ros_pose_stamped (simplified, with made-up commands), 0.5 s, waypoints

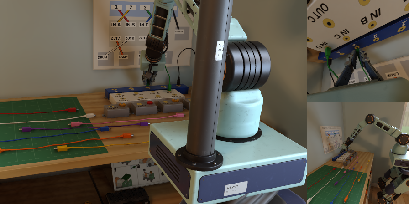R 783 -102 68, 65 -18 -74, 26 97 0, 12. Base. Camera -597 453 501, 87 -37 -34, -37 -93 6
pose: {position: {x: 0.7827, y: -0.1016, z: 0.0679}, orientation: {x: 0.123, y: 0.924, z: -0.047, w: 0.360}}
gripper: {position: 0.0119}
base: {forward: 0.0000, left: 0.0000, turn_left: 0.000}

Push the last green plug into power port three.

pose: {position: {x: 0.7827, y: -0.1016, z: 0.0499}, orientation: {x: 0.125, y: 0.927, z: -0.047, w: 0.351}}
gripper: {position: 0.0002}
base: {forward: -0.0006, left: -0.0002, turn_left: 0.000}
